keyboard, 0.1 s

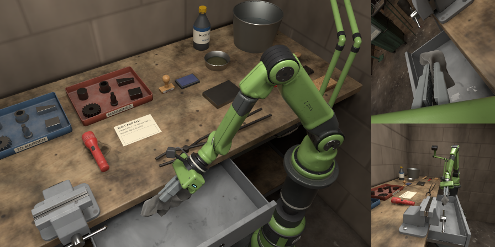R -73 810 477, -70 59 -39, -29 26 92, 6. Camera 1772, 0 72 69, 100 0 0

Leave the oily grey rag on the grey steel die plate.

> a1 r19 w7 k1 e3 x1
